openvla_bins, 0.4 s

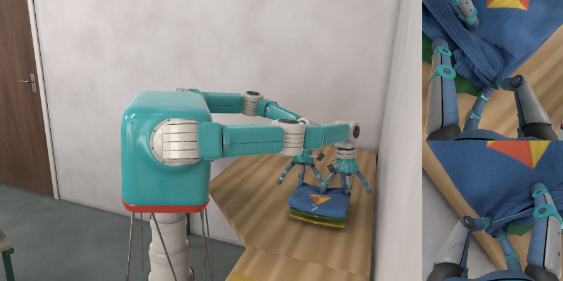R 461 177 1187, 8 97 21, 10 -22 97, 0, tips 0 -8 121, 77 0 121, 0 5 119, -76 0 122. L 326 163 1264, -13 99 -8, -32 -12 -94, 0, tips 0 9 121, 85 0 118, 0 -5 119, -76 0 122. Base. Camera 564, 0 -96 -28

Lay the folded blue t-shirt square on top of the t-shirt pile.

130 127 134 139 127 127 0 128 128 128 128 128 128 128 128 128 128 128 128 130 126 134 128 128 128 0 128 128 128 128 128 128 128 128 128 128 128 128 128 128 128
